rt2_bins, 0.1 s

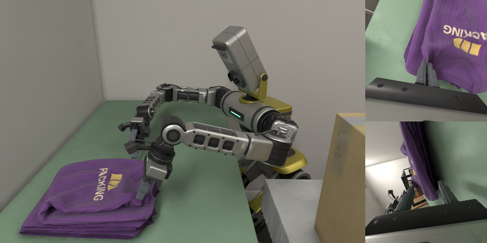R 577 40 874, 46 82 -35, -17 -31 -94, 60. L 620 334 890, 43 -13 -89, -28 -96 0, 4. Base. Camera 749 984 1371, -34 -86 -38, -93 37 -2

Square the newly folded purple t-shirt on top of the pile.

0 128 128 127 129 128 128 116 128 128 128 128 128 128 253 128 128 128
